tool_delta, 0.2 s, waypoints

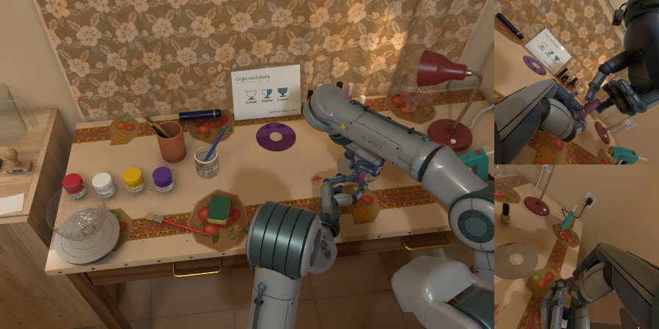R 255 744 618, 0 100 -1, 99 0 -10, 1, tips 15 34 122, 16 63 122, 6 36 86, -9 31 78, -19 32 70. L 254 791 617, 89 2 46, 46 -2 -89, 12, tips 15 -32 122, 24 -57 122, 6 -60 122, -8 -29 64, -17 -31 56. Camera 1654, -1 76 65, 100 2 0

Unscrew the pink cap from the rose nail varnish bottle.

R500500500500500500499t500504500i500498499m499500500r500500500l500500500 L500500500500500500488t503482493i499507498m500507497r500500498l501500501
